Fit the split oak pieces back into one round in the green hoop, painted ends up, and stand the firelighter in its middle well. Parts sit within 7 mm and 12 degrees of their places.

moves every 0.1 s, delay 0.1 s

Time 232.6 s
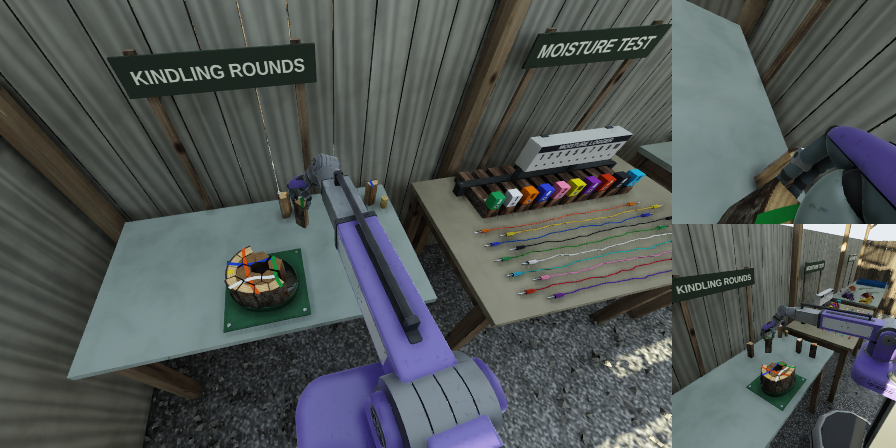C549 R474670426500600500418500558037t515517622i523570623m506567623r492529566l483530557e506619389 E488550

R501452499
R501465499
R501481499
hold
R501497499
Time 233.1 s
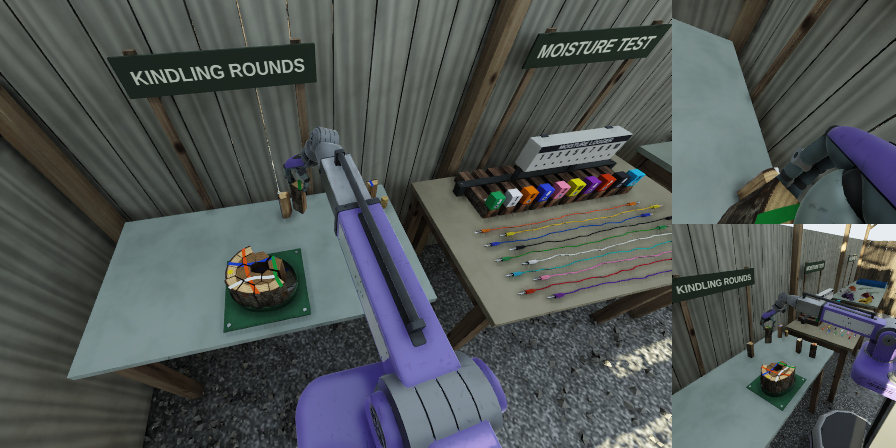C550 R465649425500600500417500556037t515517622i523570623m506567623r492529564l483531556e497601389 E488550

hold
hold
B500502500
B501507500
B502515500
B504524500
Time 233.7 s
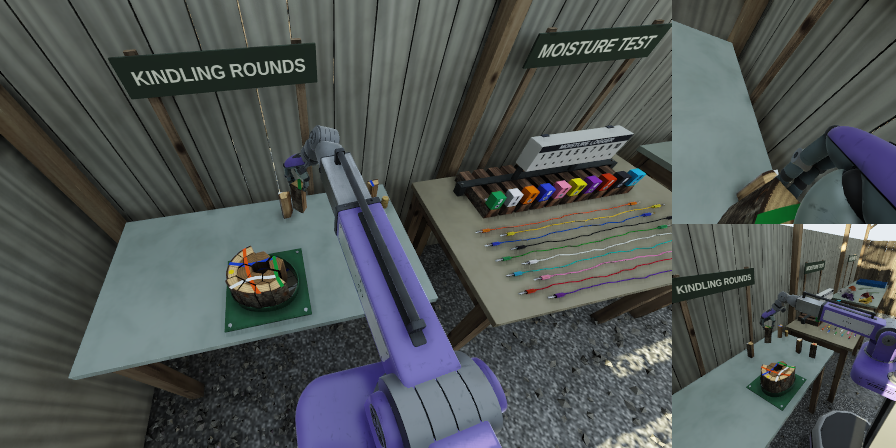C551 R465653418500600500417500556037t515517622i522570623m506567623r492529564l483531556e498605382 E488550

B505533500
B505540500
B506547500
B507553500
B509560500
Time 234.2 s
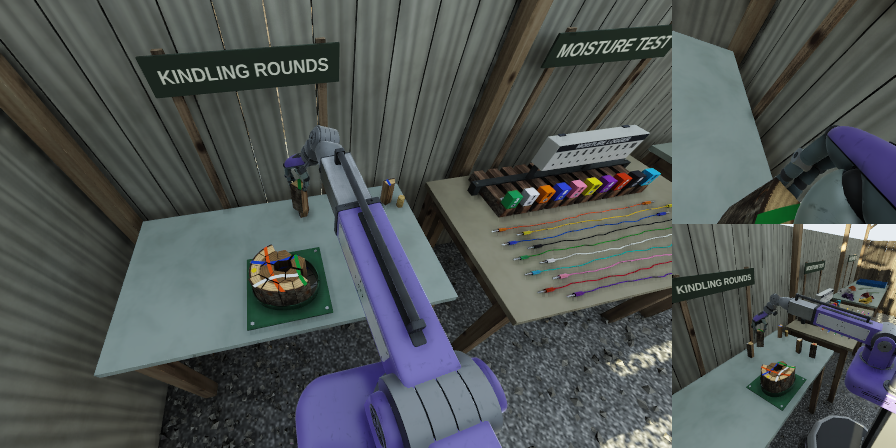C550 R462653425500600500417500557037t515517622i522570623m506567623r492529564l483531556e497606389 E488550

B509564500
B510569500
B510570500
B510573500
B510575499
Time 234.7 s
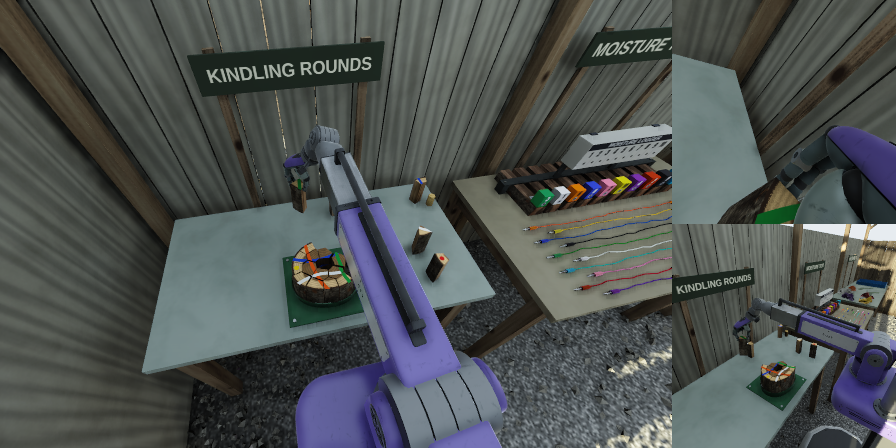C550 R463652422500600500418500558037t515517622i522570623m506567623r492529564l483531556e499605386 E488550

B510575499
Rt503539486i499477494r500500498 B510574500
B510571500
B510568500
B509565500
